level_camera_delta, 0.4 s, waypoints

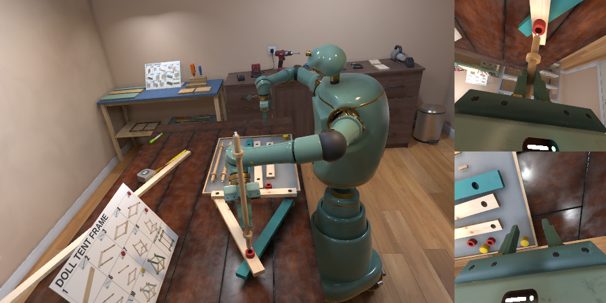R 139 703 1637, 0 100 0, 11 0 99, 48. L -18 635 695, 5 70 -71, 100 1 7, 14. Base. Camera 825, -6 48 88, 99 12 0

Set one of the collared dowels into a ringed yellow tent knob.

R500500500500500500500 L499510499500500500486 B500500500
